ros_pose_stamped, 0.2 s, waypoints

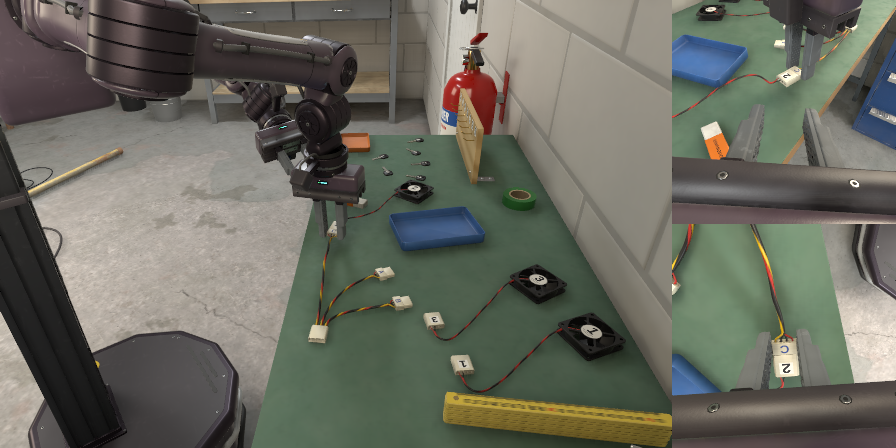R 358 -424 36, 5 1 -100, -59 81 -2, 22. L 394 -288 82, -7 -91 -41, -99 12 -10, 35. Camera -35 -1026 491, 47 71 -52, 82 -57 -3
right_pose: {position: {x: 0.3580, y: -0.4240, z: 0.0359}, orientation: {x: -0.310, y: 0.950, z: -0.001, w: 0.024}}
right_gripper: {position: 0.0217}
left_pose: {position: {x: 0.3941, y: -0.2878, z: 0.0815}, orientation: {x: 0.536, y: -0.647, z: 0.388, w: 0.379}}
left_gripper: {position: 0.0345}

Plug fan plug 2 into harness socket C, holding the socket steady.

right_pose: {position: {x: 0.3379, y: -0.4466, z: 0.0333}, orientation: {x: 0.012, y: 1.000, z: 0.002, w: 0.004}}
right_gripper: {position: 0.0000}
left_pose: {position: {x: 0.3945, y: -0.2882, z: 0.0813}, orientation: {x: 0.533, y: -0.650, z: 0.388, w: 0.378}}
